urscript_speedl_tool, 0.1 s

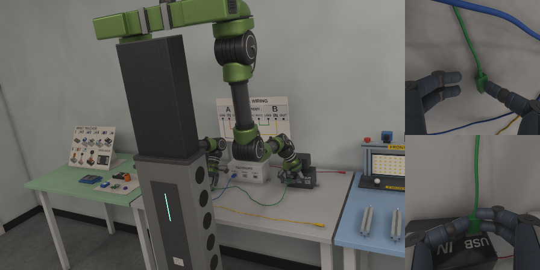R 320 792 1553, -12 97 23, -92 -20 33, 8, tips 0 -11 126, 12 12 129, -12 16 132. L -68 813 1664, -17 98 11, -31 5 -95, 31, tips 0 25 129, 12 -24 131, -12 -24 130. Base. Camera 1576, -4 29 95, 99 15 0

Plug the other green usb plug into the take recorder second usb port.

speedl(in_tool([0.000, 0.000, 0.000, 0.00, 0.00, 0.00]), a=5) # right
rq_move(255) # right
set_thumb([0.000, 0.000, 0.000]) # right
set_index([0.000, 0.000, 0.000]) # right
set_middle([0.000, 0.000, 0.000]) # right
speedl(in_tool([0.000, 0.018, -0.017, -0.14, 0.01, -0.27]), a=5) # left
rq_move(189) # left
set_thumb([0.000, 0.000, 0.000]) # left
set_index([0.000, 0.000, 0.000]) # left
set_middle([0.000, 0.000, 0.000]) # left
set_base([0.000, 0.000, 0.00])
